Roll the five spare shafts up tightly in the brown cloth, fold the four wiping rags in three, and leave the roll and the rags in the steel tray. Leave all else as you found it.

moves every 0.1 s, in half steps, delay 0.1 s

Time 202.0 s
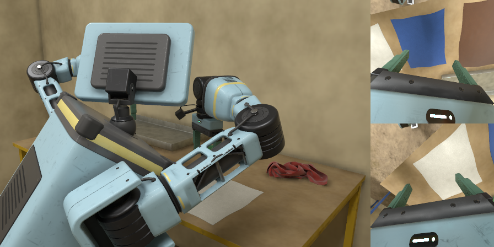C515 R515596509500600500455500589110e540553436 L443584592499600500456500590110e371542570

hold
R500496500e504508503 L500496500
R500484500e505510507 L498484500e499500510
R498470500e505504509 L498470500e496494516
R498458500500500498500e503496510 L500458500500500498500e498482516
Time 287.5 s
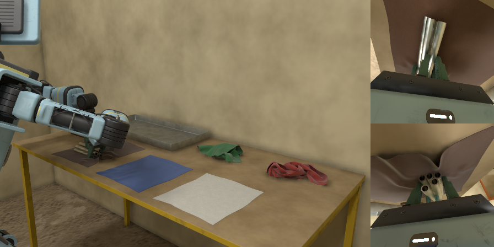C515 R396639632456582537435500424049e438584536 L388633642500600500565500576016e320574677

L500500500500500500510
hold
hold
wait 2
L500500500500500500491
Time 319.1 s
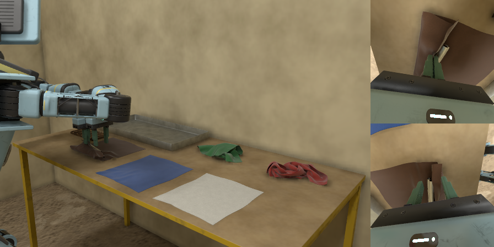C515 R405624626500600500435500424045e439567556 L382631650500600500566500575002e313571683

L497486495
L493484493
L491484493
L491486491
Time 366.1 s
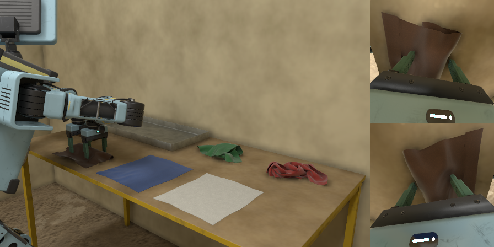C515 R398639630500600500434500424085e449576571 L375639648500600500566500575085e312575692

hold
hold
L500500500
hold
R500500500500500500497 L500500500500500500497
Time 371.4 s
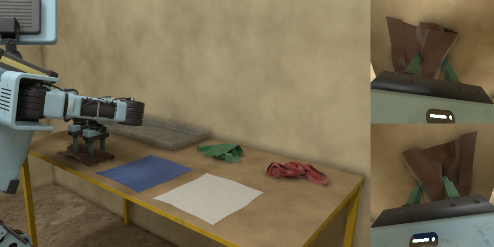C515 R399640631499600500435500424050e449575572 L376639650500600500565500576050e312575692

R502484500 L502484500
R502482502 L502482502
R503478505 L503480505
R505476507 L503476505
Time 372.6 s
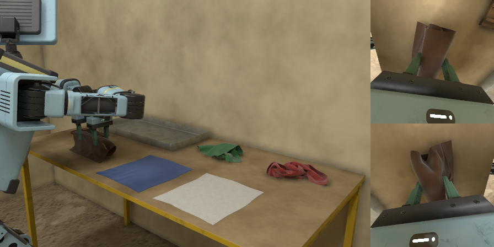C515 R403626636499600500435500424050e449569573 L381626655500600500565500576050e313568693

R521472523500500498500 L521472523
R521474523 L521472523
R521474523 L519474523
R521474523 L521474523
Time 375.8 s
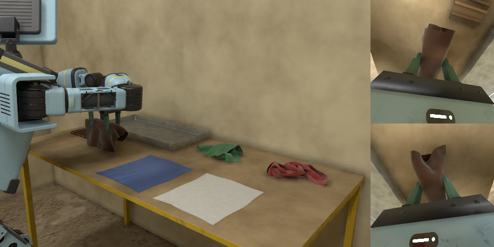C515 R414613649500600500435500424050e447561578 L392613667500600500565500576050e318560691

R488512486 L488512486
R485516482e505502493 L484518484
R485520482 L483520481
R485520482 L483520479e496506501
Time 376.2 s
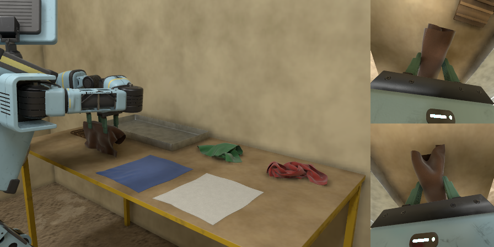C515 R412616646500600500435500424050e448563577 L390616665500600500565500576050e317562692

R485520482 L483520481e492504503
R485520482 L485520482
R485520482 L485520482
R485518482 L485518482
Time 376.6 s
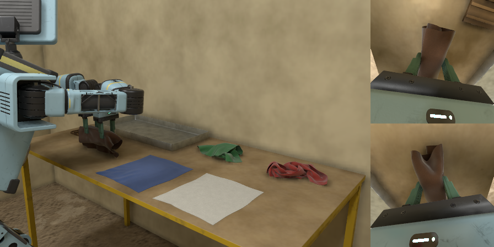C515 R408621642500600500435500424050e448565575 L386621661500600500565500576050e315564692

R485518482 L485518482
R485518482 L485518482
R484518484 L485518482
R484518484 L484518484
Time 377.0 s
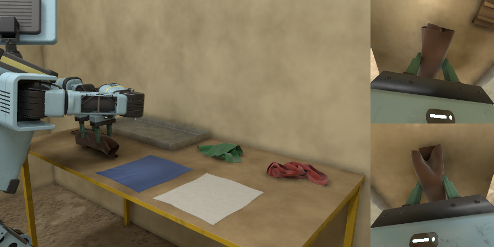C515 R405625638500600500435500424050e449568574 L383625657501600500565500576050e314567692

R484520484 L485520482
R485520482 L485520482
R485518482 L485518482
R484518484 L485518482
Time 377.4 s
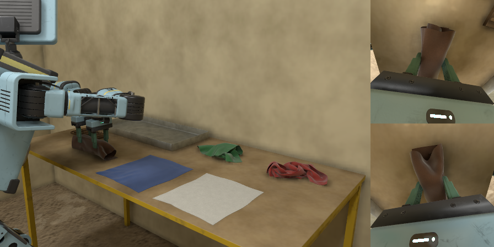C515 R402630635500600500435500424050e449571573 L379630653500600500565500576050e313570693

R484518484 L485518482
R486516484 L486516482500500502500
R486514484 L486514484
R486512484 L486512484
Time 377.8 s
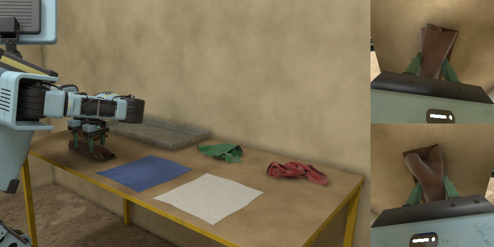C515 R399634631500600500435500424050e449573572 L376634650500600500565500576050e312572692

R486510486 L486510484
R488508486 L488508486e500500500
R488506486 L488506486e500498500
R488504486 L490504486
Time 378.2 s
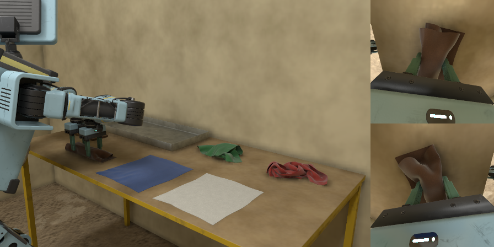C515 R396637628500600500435500424050e449575571 L373637647500600500565500576050e312574692

R488504486 L488504486
R490504488e500498500 L490504486
R490504488e500498500 L490504488
R489502490 L490502488
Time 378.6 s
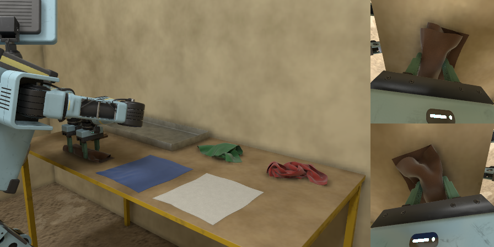C515 R394638625500600500435501424050e449576571 L371638644500600500565500576050e312574692

R489502490 L492502489
R493502491 L493502491
R493500493 L493502491
R495500495 L495500493
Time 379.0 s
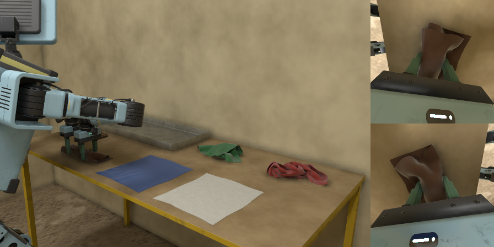C515 R392639623500600500435500424050e449576571 L369639642500600500565500576050e312575692

R496500497 L497500495
hold
hold
hold
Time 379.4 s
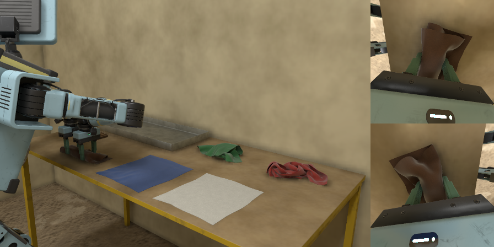C515 R391639622500600500435500424050e449577570 L369639641500600500565500576050e312576692

hold
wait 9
R500496500 L500496498
R500494500 L500494500
R500490502 L502488500
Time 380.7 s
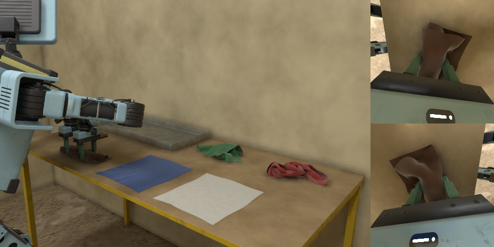C515 R391639622500600500435500424050e449576570 L369639641500600500565500576050e312575692

R502484502 L502484500
R502480502 L502480502
R501478504 L504478503
R503474505 L503474505
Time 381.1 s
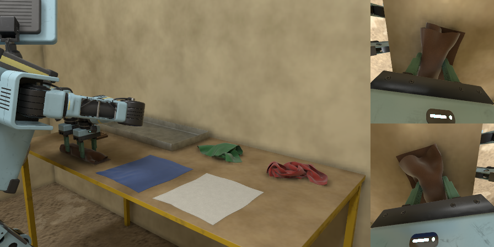C515 R391636622500600500435500424050e449575571 L369636641500600500565500576050e312574692

R505472507 L505472505
R509468509 L509468507
R510466512 L510466512
R510462514 L512462514
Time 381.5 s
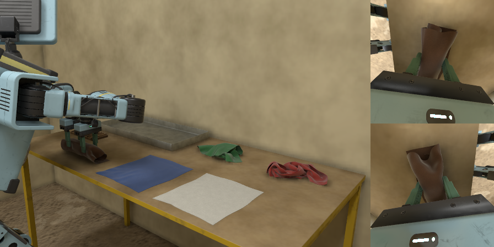C515 R393630624500600500435500424050e450572571 L370630643500600500565500576050e312571693

R512462516 L512462514
R512462516 L512462514
R512462516 L512462514
R512464514e501474504 L512462514
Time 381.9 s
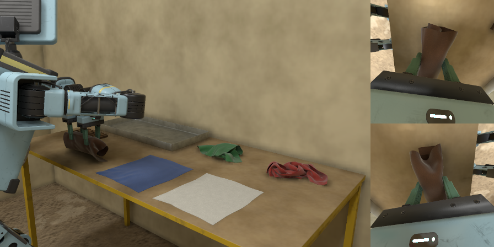C515 R395622627500600500435500424050e450568572 L373622646500600500565500576050e312567693

R514466516e502476502 L514466514e502476502
R517474519e499482504 L516472516e502478500
R519482523 L519480521e502486500
R523492526 L521494525e504496499
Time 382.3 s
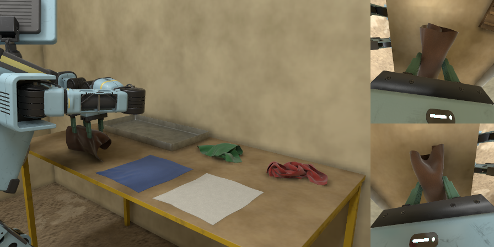C515 R399616631500600500435500424050e450563572 L376616650500600500565500576050e313562693

R524500528 L524500528e504498499
R526504530 L526504530
R526508530 L524506530
R524510528 L522510528
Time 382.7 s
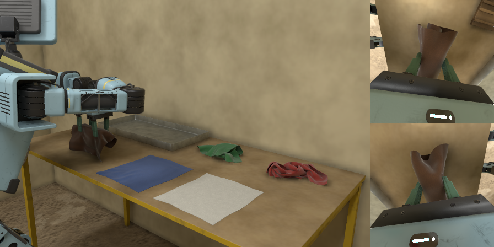C515 R404617637500600500435500424050e450563573 L382616656500600500565500576050e314562693

R523514526 L523514526
R523516524 L521518523
R521518521 L519520521
R519520521 L517520523
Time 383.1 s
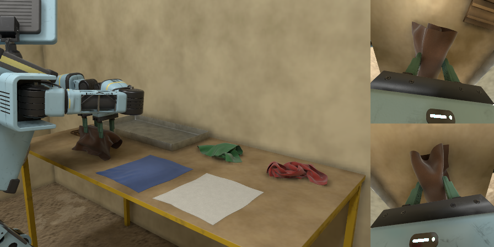C515 R409620643500600500435500424050e448565575 L386620661500600500565501576050e316564692

R519520521 L517520523
R519520521 L517520523
R519520521 L517520521
R519520521 L517520521
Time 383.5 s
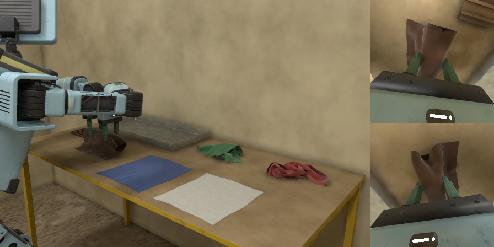C515 R413625647500600500435500424050e447567577 L391625666500600499565501576050e317566691

R519520521 L517520523
R517518519 L515520520
R516518514 L512520516
R511516510 L506518511
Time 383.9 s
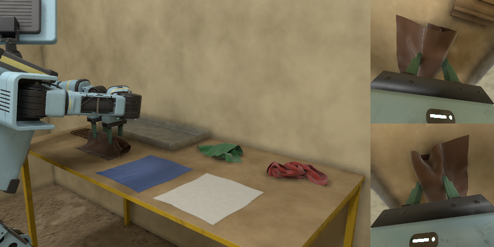C515 R417630652500600500435500424050e445570579 L394629670500600499565501576050e320569689

R504514503 L501516504
R499512496e500500500 L494512497e498500502
R493512491e502500498 L491512493e495500503
R493510491 L489510490e493502503
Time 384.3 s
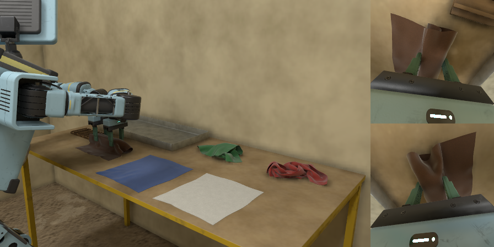C515 R417633652500600500435500424050e445571580 L395633671500600499565501576050e320570689

R492510489 L489510490
R494508489 L491510491
R492512489 L489512490
R492510489 L489512490
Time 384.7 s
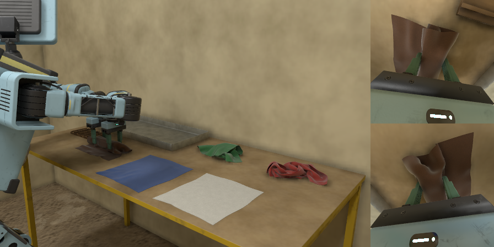C515 R415636650500600500435500424050e445572579 L393636669500600500565500576050e319571689

R492510489 L489510490
R493510491 L491510493
R495508493 L493508493
R497506493 L495506495
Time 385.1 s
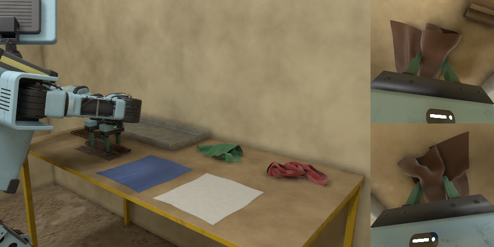C515 R413638648500600500435500424050e445574578 L391638667500600500565500576050e318573689

R499506496 L496506497
L496504497
hold
L498500500
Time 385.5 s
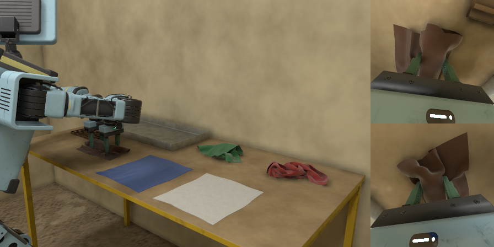C515 R413639648500600500435500424050e445574577 L391639666500600500565500576050e318574689

hold
hold
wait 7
R500500500500502500490 L498500500500500500490
R500500500500502500490 L498500500500500500490
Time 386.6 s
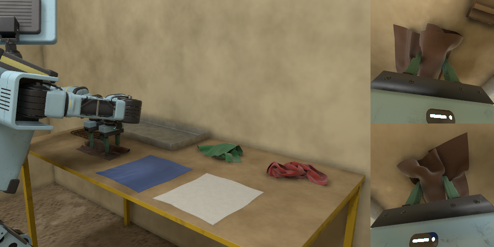C515 R413639648500600500435500424050e445574577 L391639666500600500565500576050e318574689

R500500500500502498490 L498500500500500500490
R498504498500500498490 L498504498500500500490
R498504498500500500490 L500504498500500500490
R500508498498500502490 L498508498500500502490
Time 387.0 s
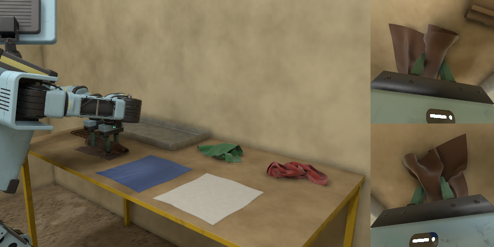C515 R413638648501600501435501424036e446574577 L391638666501600500565499576035e318573690

R500508500498500500490 L498508498500500502490
R500508500500500500490 L498508498500500502490
hold
hold
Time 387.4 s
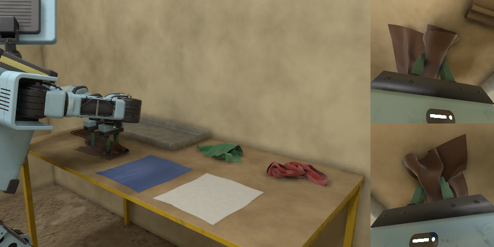C515 R413638648500600501435501424035e446574577 L391638666500600501565499576035e318573690

R500510500498500502511 L498510498498500502511
hold
L500508500500500500500
hold
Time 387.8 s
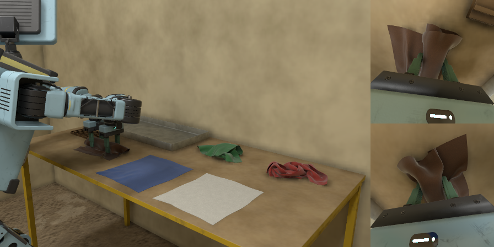C515 R413639648500600500435499424046e445574577 L390639666500600500565500576046e318574690

hold
hold
hold
hold
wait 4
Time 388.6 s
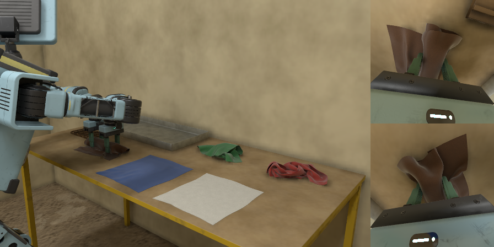C515 R413639647500600500435500424046e445574577 L390639666500600500565500576046e318574690

hold
hold
hold
hold
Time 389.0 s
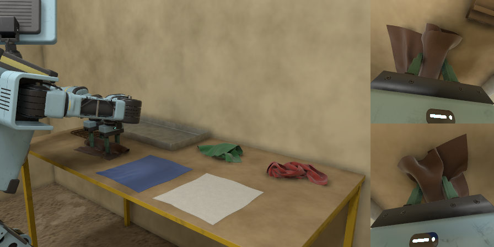C515 R413639648500600500435500424047e445574577 L390639666500600500565500576046e318574690

hold
hold
hold
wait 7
R500500500500500500497
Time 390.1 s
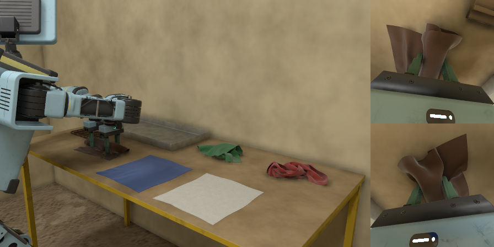C515 R413639648500600500435500424047e445574577 L390639666500600500565500576046e318574690

R500500500500500500509
hold
hold
R500500500500500500516 L500502498500500500516
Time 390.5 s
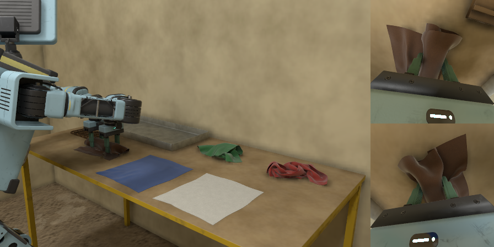C515 R413639647500600500435500424046e445574577 L390639666500600500565500576046e318574690

R500498500 L500498498
R500492500500500500506 L500492500500502500513
R500482500 L500482500
R500474500 L500474500
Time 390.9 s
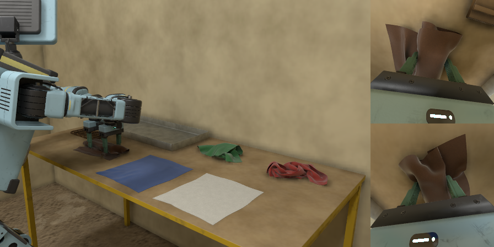C515 R413639647500600500435500424066e445574577 L390638666500600500566500576066e318573690

R500470500 L502468500
R500468498500500500497 L500466500500498500496
R499470492 L493472495
R497478481500500500490 L483478489500500500491
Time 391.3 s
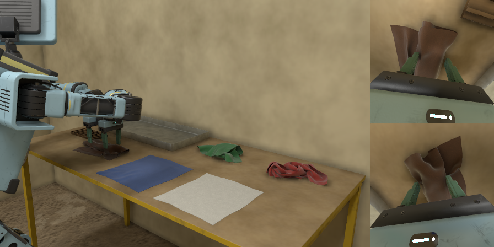C515 R413632647500600500435500424064e446571577 L390632666500600500565500576062e318570690

R493488467 L472488484e482488510
R490494456500500500490 L465494479498500500489
R489498450e519494468 L459498474
R489502450500500500495e517496468 L459502474500500502494
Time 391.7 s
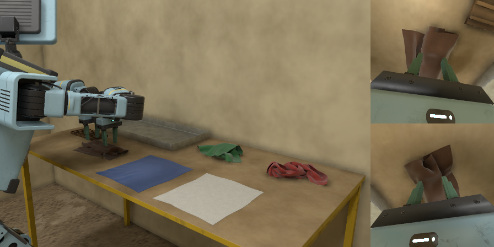C515 R412629641500600500435500424044e449570573 L385629663501600500565500576042e314568692

R490506458e512500475 L465508479
R492514469 L476514484
R496522483 L485522492
R499526494 L494524497
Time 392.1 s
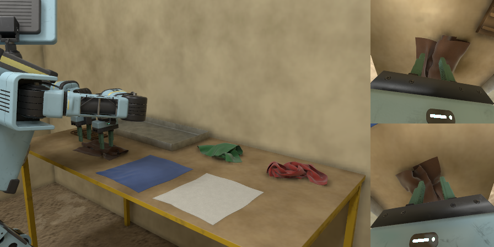C515 R410631632500600500435500424039e452570567 L378631658500600500565500576036e310570694

R500528498 L498528500
R500526500 L500526500
R500518500 L500520500
R500512500 L500512500
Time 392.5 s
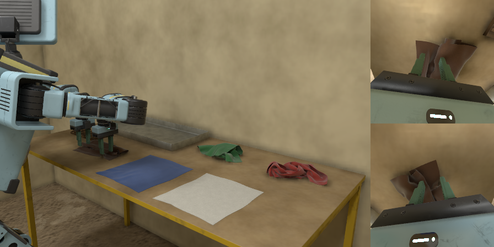C515 R410636631500600500435500424039e452573566 L377636658500600500565500576036e309573693

hold
hold
hold
L498506500
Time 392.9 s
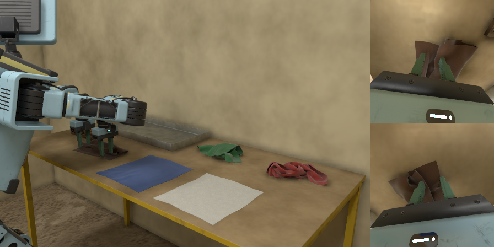C515 R410638631500600500435500424039e452574566 L377636658501600501565499576036e309573693

R500498500 L498502498
R500494500 L498494498
R498494498500500500491 L498488498498500502492
R496496497 L497490493500500500500
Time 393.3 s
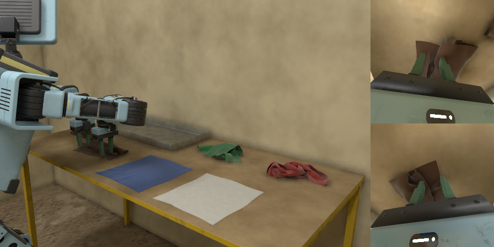C515 R410637631500600500435500424039e452573566 L377636657500600500565500576035e309573693

R496498499500500500486 L494496489500500500489
R496500499 L492502487
R496502499500500500490 L490506486500500500491
R496504499 L490508484
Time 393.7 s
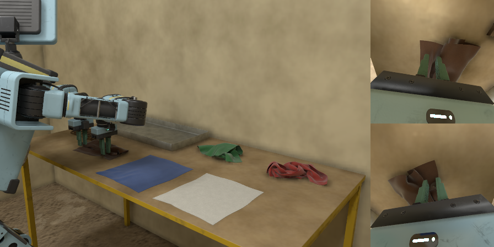C515 R409637630500600500435500424009e452573566 L375635655500600500565500576008e309573693

R496504499500500500497 L490508484
R496506497 L492510487
R498510498500500500505 L495514491
R500512500 L499516496e502502498
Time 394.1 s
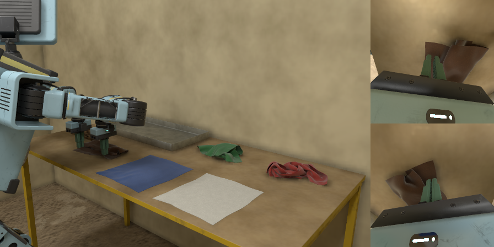C515 R408638630500600500435500424004e452574566 L373637652500600500565500576008e309574693

R500514500 L500516498500500500503
R500512500 L500514500500500500503
R500512500 L498512500500500500497
R500508500 L500506502
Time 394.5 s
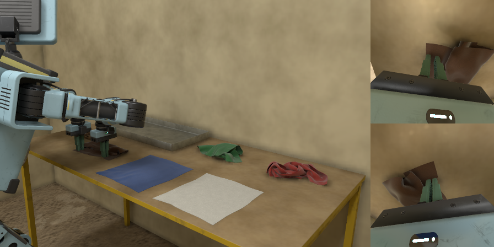C515 R408640630500600500435500424004e451575566 L373640652500600500565500576005e309575693

R500506500 L500504502500500500497
hold
L500504500500500500507
hold
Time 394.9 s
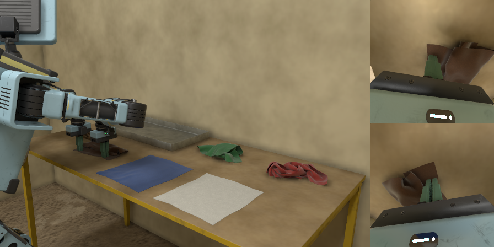C515 R408641630500600500435500424004e451576566 L373641652500600500565500576000e309575693

L500504500
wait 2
R498506498 L498504500
R495506493 L496504497
R492506489 L495504495
R488506484 L493504493
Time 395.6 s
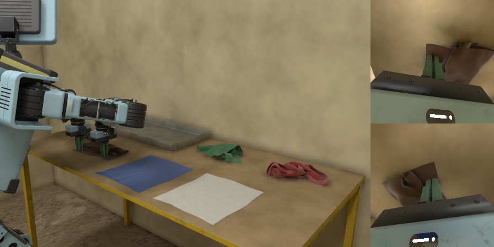C515 R407641630500600501435501424004e451576566 L373641652500600500565499576003e309575693

R486506482 L491504493
R487506480 L491504491
R487506480 L489504490
R486506482 L489504490
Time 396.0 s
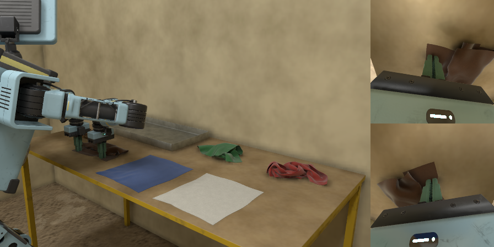C515 R405641627500600501435501424004e452576565 L372641650501600500565499576004e308576693

R485506482 L491504493
R485506480 L491504491
R487506480 L489504490
R486504482e503498496 L489504490
